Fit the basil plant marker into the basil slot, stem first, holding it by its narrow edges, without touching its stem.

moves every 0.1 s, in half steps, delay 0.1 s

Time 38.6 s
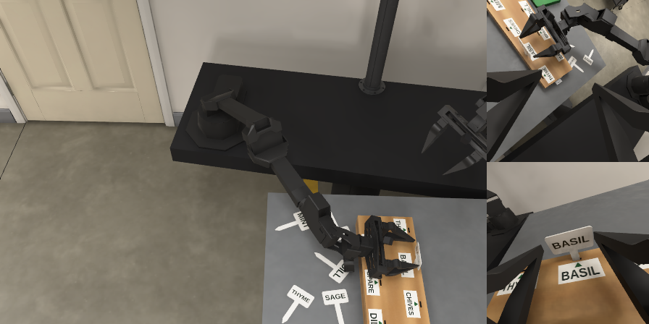C551 R586770395596525489488503401066 L597732431440575473441480578066

R415368498
R418374501
R432386504
R448402504
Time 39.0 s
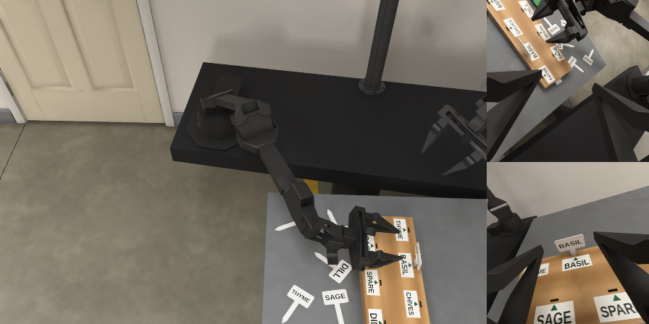C551 R575760394596524489488503401066 L597732431440575473441480578066

R468418504
R482432504
hold
hold
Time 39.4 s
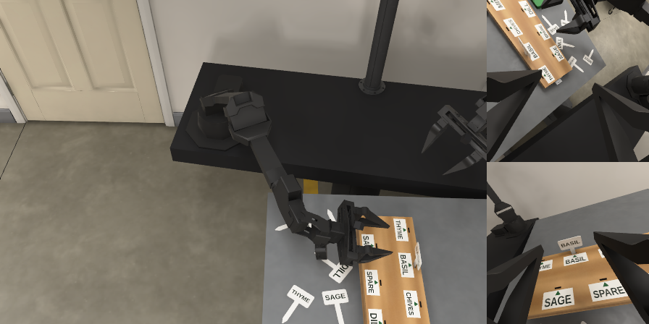C551 R569754394596524488487503401066 L597732431440575473441480578066

hold
hold
hold
hold
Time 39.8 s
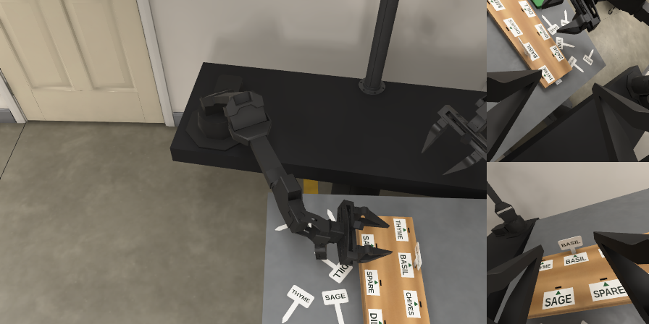C551 R569754394596524489488503401066 L597732431440575473441480578066

hold
hold
hold
